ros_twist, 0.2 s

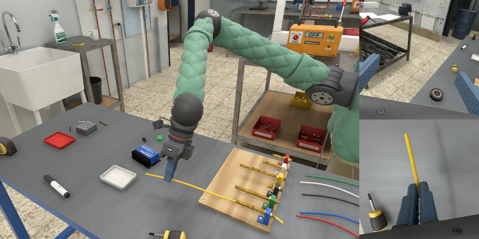R 768 -530 61, 34 -9 -94, -93 -20 -31, 4. L 838 90 318, 59 -79 -17, -81 -58 -10, 110. Camera 1191 -176 566, -70 -51 -49, -58 81 -2

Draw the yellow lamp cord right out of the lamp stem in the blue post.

right_twist: {linear: {x: 0.113, y: -0.185, z: 0.027}, angular: {x: -0.23, y: -0.02, z: 0.29}}
right_gripper: {position: 0.000}
left_twist: {linear: {x: 0.000, y: 0.000, z: 0.000}, angular: {x: 0.00, y: 0.00, z: 0.00}}
left_gripper: {position: 0.110}
